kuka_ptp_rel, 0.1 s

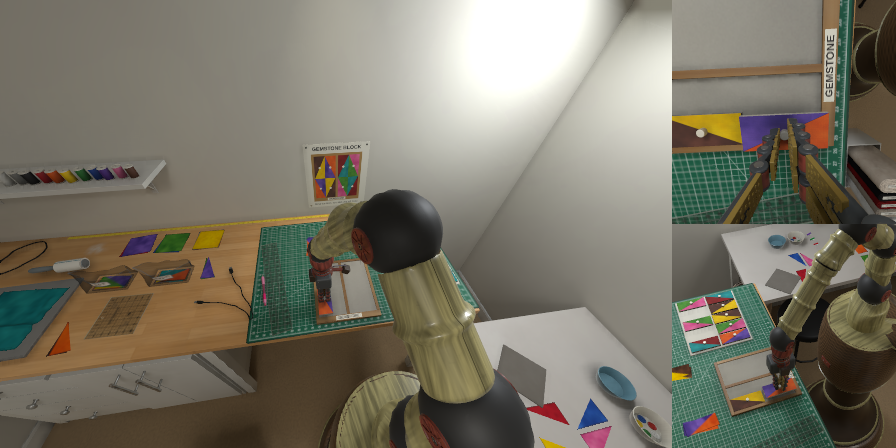R joints -9 3 39 103 0 35 -71, 488 76 64, -1 0 -100, -98 17 1, 10. Torso joints 266. Base. Camera 56 168 863, 69 -22 -69, -30 -95 0

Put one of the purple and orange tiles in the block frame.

PTP_REL {A1 0.09, A2 0.39, A3 0.37, A4 -0.05, A5 -0.01, A6 -0.70, A7 -0.08}
GRIP(0.4)
